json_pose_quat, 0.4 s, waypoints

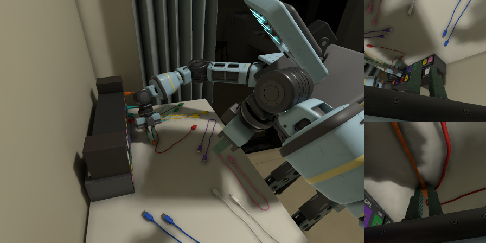R 620 -281 795, -8 41 -91, -98 -20 0, 11. L 488 159 1092, 30 -41 -86, 80 60 -1, 14. Base. Camera 668 521 1433, -19 -81 -56, -97 25 -2
{"right": {"position": [0.620, -0.281, 0.795], "rotation": [0.135, -0.758, 0.617, 0.166], "gripper": 0.011}, "left": {"position": [0.488, 0.159, 1.092], "rotation": [0.232, 0.433, 0.863, -0.120], "gripper": 0.014}, "base": [0.000, 0.000, 0.000]}

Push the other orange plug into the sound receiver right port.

{"right": {"position": [0.618, -0.287, 0.816], "rotation": [0.138, -0.740, 0.638, 0.163], "gripper": 0.000}, "left": {"rotation": [0.231, 0.433, 0.863, -0.120]}}
